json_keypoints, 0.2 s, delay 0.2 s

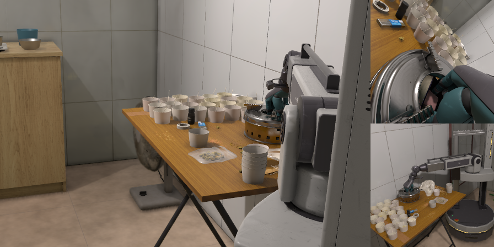R 448 -605 49, -9 -6 -99, 84 -55 -4, 4, tips 16 38 121, 15 84 123, 6 29 74, -8 27 70, -17 29 63. Camera -198 770 483, 57 -77 -29, -80 -60 3
{"arm": {"points": [459.0, -597.7, 168.5, 438.1, -598.9, 49.8, 457.8, -611.8, 48.8], "thumb": [15.7, 37.9, 120.6], "index": [14.6, 84.2, 122.8], "middle": [5.7, 28.7, 73.9], "ring": [-8.0, 26.7, 70.1], "little": [-17.3, 28.7, 62.8]}}

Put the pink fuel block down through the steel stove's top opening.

{"arm": {"points": [457.8, -596.5, 210.1, 436.3, -597.2, 91.3, 457.4, -611.1, 90.3], "thumb": [14.7, 35.9, 121.6], "index": [14.6, 84.0, 122.8], "middle": [5.8, 28.8, 74.3], "ring": [-8.2, 26.5, 68.3], "little": [-16.6, 29.6, 64.2]}}
